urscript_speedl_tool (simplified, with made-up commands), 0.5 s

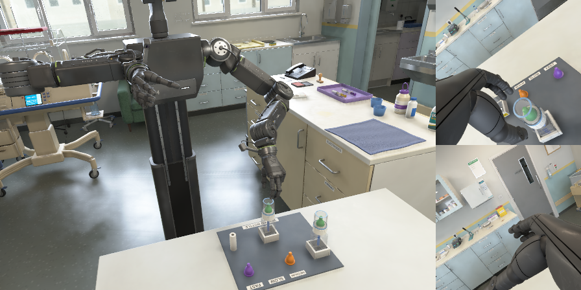R -140 187 697, 86 29 -42, -42 -7 -90, 81, tips 13 -10 103, 18 89 104, 3 90 105, -11 90 102, -24 88 86. L 129 588 829, -10 99 -5, -35 2 94, 53, tips 12 -6 104, 21 -71 105, 5 -71 105, -9 -35 50, -18 -34 46. Base. Camera 780, -3 44 90, 100 7 0

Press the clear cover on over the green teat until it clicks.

right: speedl(in_tool([0.001, -0.002, 0.000, 0.00, 0.00, 0.00]), a=5)
right: rq_move(0)
right: set_thumb([0.000, 0.000, 0.000])
right: set_index([0.000, 0.000, 0.000])
right: set_middle([0.000, 0.000, 0.000])
right: set_ring([0.000, 0.000, 0.000])
right: set_little([0.000, 0.000, 0.000])
left: speedl(in_tool([-0.076, 0.153, -0.032, 0.27, 0.92, -0.66]), a=5)
left: rq_move(88)
left: set_thumb([0.000, -0.002, 0.000])
left: set_index([0.000, 0.000, 0.000])
left: set_middle([0.000, 0.000, 0.000])
left: set_ring([0.000, 0.000, 0.004])
left: set_little([0.000, 0.000, 0.000])
set_base([0.000, 0.000, 0.000])
